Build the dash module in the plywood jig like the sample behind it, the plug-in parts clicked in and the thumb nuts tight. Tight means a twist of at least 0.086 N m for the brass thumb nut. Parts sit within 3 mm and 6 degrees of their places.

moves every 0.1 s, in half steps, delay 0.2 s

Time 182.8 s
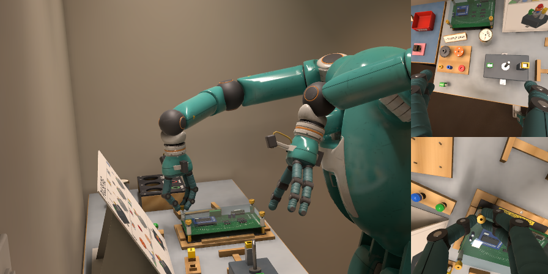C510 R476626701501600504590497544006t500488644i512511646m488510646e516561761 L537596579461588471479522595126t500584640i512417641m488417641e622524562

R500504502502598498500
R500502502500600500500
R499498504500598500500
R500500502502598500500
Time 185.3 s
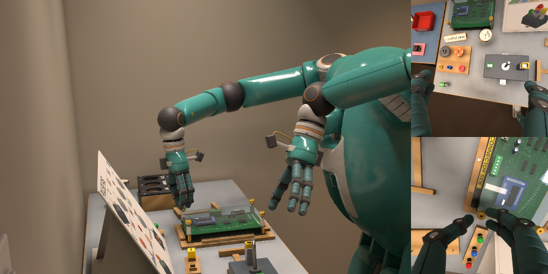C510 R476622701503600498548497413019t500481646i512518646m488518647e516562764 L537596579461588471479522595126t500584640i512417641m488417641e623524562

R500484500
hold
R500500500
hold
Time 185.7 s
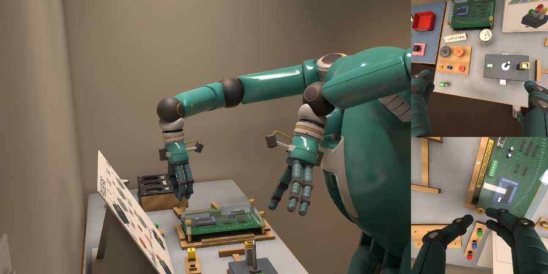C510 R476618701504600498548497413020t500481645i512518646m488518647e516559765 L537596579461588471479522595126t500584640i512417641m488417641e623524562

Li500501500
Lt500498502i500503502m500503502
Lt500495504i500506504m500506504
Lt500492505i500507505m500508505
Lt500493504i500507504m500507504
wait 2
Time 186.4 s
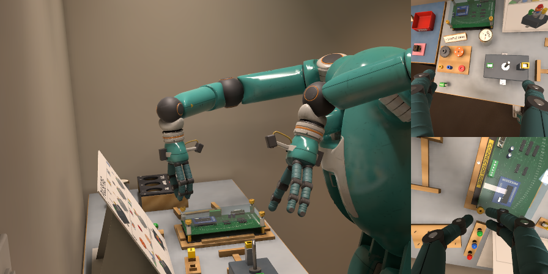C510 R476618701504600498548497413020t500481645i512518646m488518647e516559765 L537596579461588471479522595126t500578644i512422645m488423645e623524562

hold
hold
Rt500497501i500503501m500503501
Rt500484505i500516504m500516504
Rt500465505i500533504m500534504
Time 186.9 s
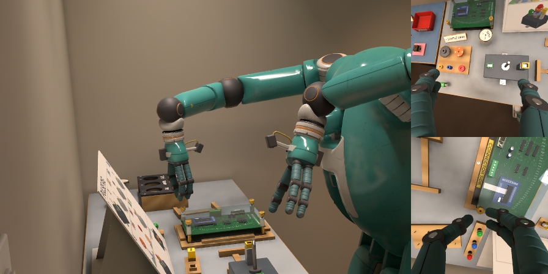C510 R476618701504600498548497413023t500479646i512519647m488519647e516560765 L537596579461588471479522595126t500575646i512426647m488426646e623524562

Rt500456501i500547501m500548500
Rt500460496i500539497m500539497
Rt500476495i500528495m500527495
Rt500486496
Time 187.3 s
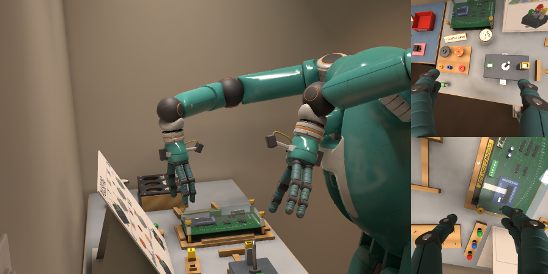C510 R476618701504600498548497413105t500439649i512560650m488561650e516560765 L537596579461588471479522595126t500575646i512426647m488426646e623524562

hold
hold
hold
R500502500500484500500t500509500i500492500m500492500 L494504515504494501500t500492500i500509500m500509500
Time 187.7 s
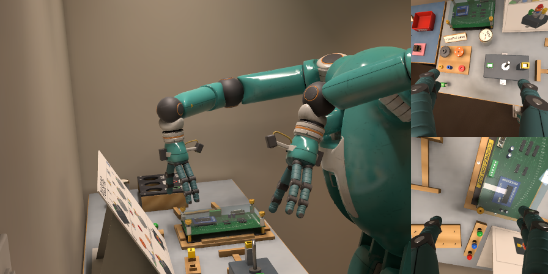C510 R476618701504600498548497413126t500425646i512573647m488573647e516560765 L537596579461588471479522595126t500575646i512426647m488426646e623524562

R500504500498464500500t500513500i500488500m500489500 L485510534510484503500t500488500i500512500m500513500
R500506498498434502500i500489500m500489500 L475520561517466506500i500511500m500512500
R500508498495408503500t500509499i500490499m500490499 L472526585525450508500t500491499i500510499m500511500
R500508498495394503500t500507500i500489500m500490500 L474528601531436508500t500493500i500511500m500512500
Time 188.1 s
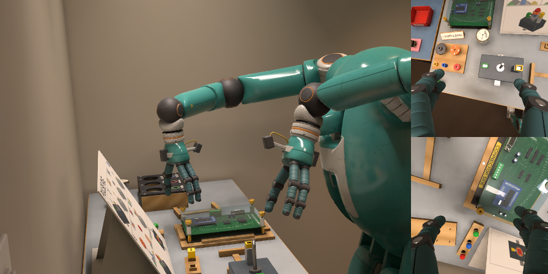C510 R476619701504600499570496429109t500436646i512563647m488563647e516560764 L534598586463589472466515593111t500565646i512437647m488437647e615531559

R500508500495388503500t500506500i500489500m500489500 L480528610535428509500t500494500i500511500m500512500
R500508500495386503500t500506500i500488500m500489500 L492528612537420509500t500494500i500512500m500512500e390574521
R500508500495386503500t500506500i500488498m500489499 L500528611537414507500t500493500i500511499m500512496e394568533
R500506500495386503500t500507500i500488493m500489494 L508528612536408505500t500493500i500511494m500512492e399568542
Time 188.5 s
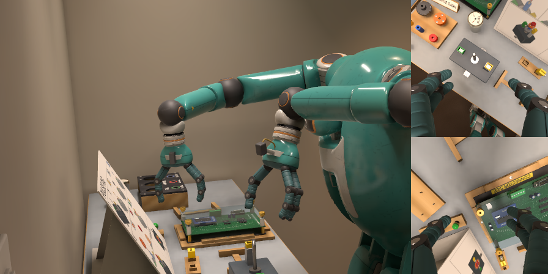C510 R476621701502600499599498512087t500445646i512549647m488549647e516560764 L531605611472594479419489558088t500556646i512451647m488452647e591548561

R500506500496386501500t500508500i500488487m500488489 L515528611534404503500t500492500i500512489m500513486e404570551
R500506500498386502500t500508498i500488486m500487485 L509528610534400503500t500491498i500513485m500512487e410570562
R500508498497386504500t500509495i500489490m500489489 L500532611532396501500t500491495i500511489m500511491e415566569
R500504498495384503500t500509491i500489495m500490493 L494530612529396498500t500491491i500510493m500510496e417526573
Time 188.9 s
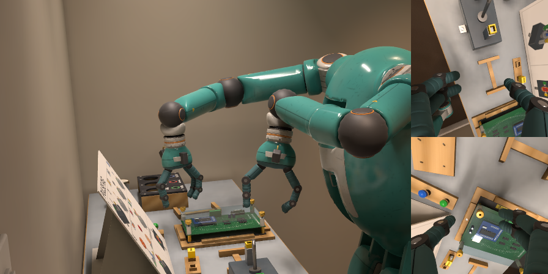C510 R476623701502600500557499582062t500454645i512532634m488533635e516560764 L533612635483598487403481487062t500546645i512467635m488469633e570563572

R500506500498384502500t500510489i500490499m500490498 L492530612525398495500t500490488i500510498m500506499e421488572
R500506502498386502500t500512488i500494499m500494499 L490530610521402495500t500488488i500506499m500505500e429498575
R500506500498386502500t500510492i500495500m500495500 L492530610517410494500t500490492i500505500m500505500e442532583
R502508500498386502500t500508496i500496500m500495500 L493534608515420494500t500492496i500505500m500505500e453552586
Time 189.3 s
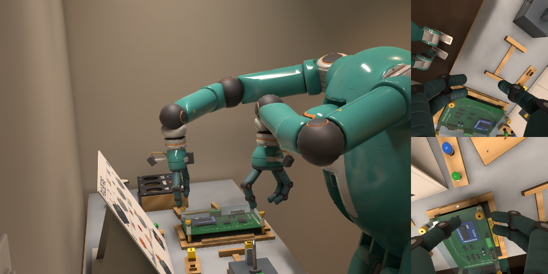C510 R476623701501600500487501599041t500466634i512523631m488524631e516559764 L532617657492599494430490429042t500535634i512476631m488476631e553566588

R500504498497386504500t500506499 L492536600511432493500t500494499e466550580
R500508500500384502500t500505500 L496546570509450493500t500495500
R500506500500384502500m500500499 L499546538507470497500t500495500i500499500m500499500
R500506498500386502500t500504499i500499499m500499499 L498534512502486500500t500496499i500501499m500501499
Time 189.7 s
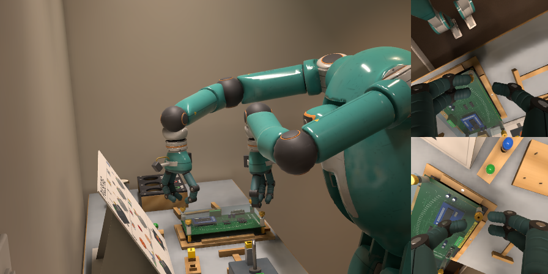C510 R476625701500600500417500556028t500474630i512519631m488520631e516559764 L531625677500600499473499404029t500526630i512481631m488480630e546576605

R500508500500386502500t500503500i500500499m500499500 L500518502t500497500i500501500m500501500
R500508500500386500500t500501499i500499499 Lt500499499
R500510500500388500500t500502499i500498500m500497500 Lt500497498i500504499m500504499
R500512498500406500500i500500501m500499500 Lt500499500i500501500m500501500
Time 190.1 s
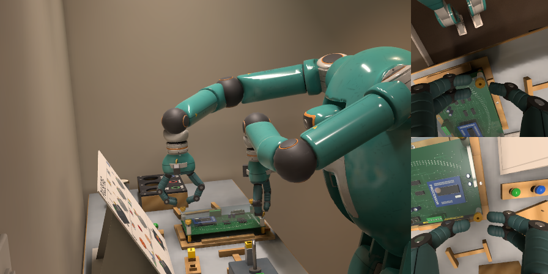C510 R476627701499600500406499465024t500478629i512519630m488519630e516559764 L531630679500600500479500402024t500522629i512481630m488481630e546580606

R500514500500428500500t500503499i500498499m500498499 Lt500496499i500502499m500503499
R500512500500460500500t500501501i500501501m500502501 Lt500499502i500498501m500498501
R500510500500486502500i500501500 Lt500500501
Rt500500501m500502501 Lt500501501
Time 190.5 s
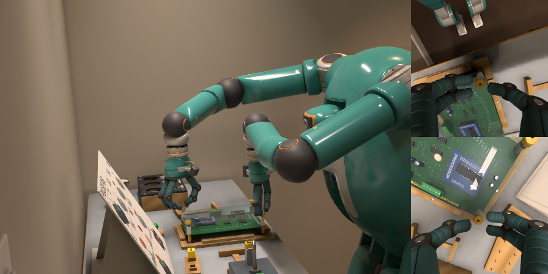C510 R476629701499600500429499429021t500480628i512517630m488517630e516560764 L531630679500600500479500402020t500519629i512483630m488483630e547580606

R500502502500500500500
hold
hold
R504506501t500505500i500496500m500495500 L502506498t500495500i500504500m500504500
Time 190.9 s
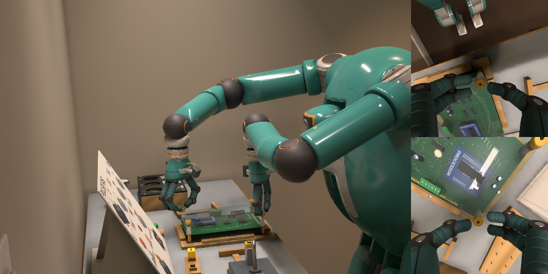C510 R476630701498600500430499428022t500480629i512519630m488519631e516560764 L531630679500600500479500402022t500520630i512481631m488481631e547580606

R506510501500500498500t500506500i500495500 L505510497502500498500t500494500i500505500m500505500
R504508501500502498500m500495500 L505508497502502498500i500505500m500505500
R500502498500504500500t500504500i500495500m500495500 L502504498500504500500t500496500i500505500m500505500
R500500500500506500500t500498500i500495500m500495500 L500502500500504500500t500502500i500505500m500505500
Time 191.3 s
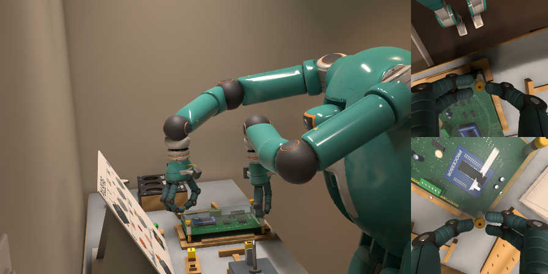C510 R477631701499600500430500429013t500485630i512514630m488514631e516561764 L531632678500600501478501402013t500515630i512486631m488485631e547580605

R500500500500506500500i500495500m500495500 L500500502500506500500i500505500m500505500
R500500500500506500500i500495500m500494500 L500500502500506500500i500505500m500505500
R500500500500508500500i500495500m500494500 L500500500500508500500i500505500m500505500
R500500500500526500500t500502499i500499499m500499499 L500500500500524500500i500505500m500501500
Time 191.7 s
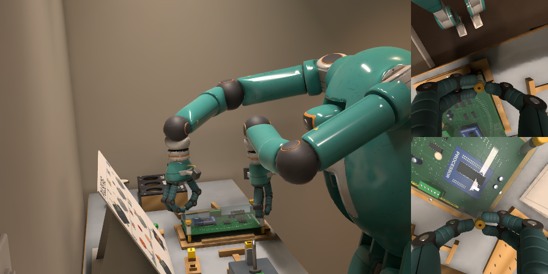C510 R477631701499600500426499432010t500483630i512510631m488509631e516561764 L531632678500600501474501403010t500517630i512491631m488490631e547580605

R500500500500548500500t500505498i500498498m500498497 L500500498500548500500t500496499i500501499m500502499
R500502500500576500500t500507496i500497497m500497496 L500502498500578500500t500493497i500503497m500503497
R500500500500600500500t500506497m500496497 L498502500500602500500t500492496m500504497
R500500500500612500500t500504498i500498499m500497499 L500500500500612502500t500495497m500503498
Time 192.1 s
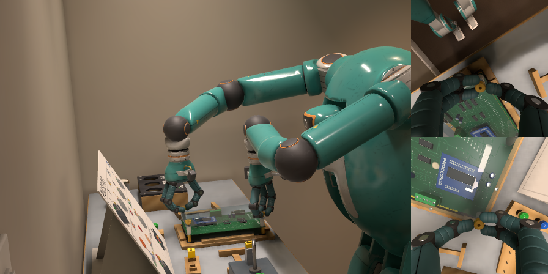C510 R477632701499600500405499469006t500485628i512508629m488508630e516562764 L531632678500600501435501424006t500515629i512493630m488492630e546578605

R498500500500614500500t500504498i500498499m500497499 L500500500500614502500t500495498i500503498
R500498500500616500500t500505497i500497498m500496498 L500500500500614500500t500495497i500504497m500504498
R500500500502616500500 L500498500500614500500
R500500500502616500500t500507497i500495498m500494498 L500500500500614500500t500493497i500506498m500506498
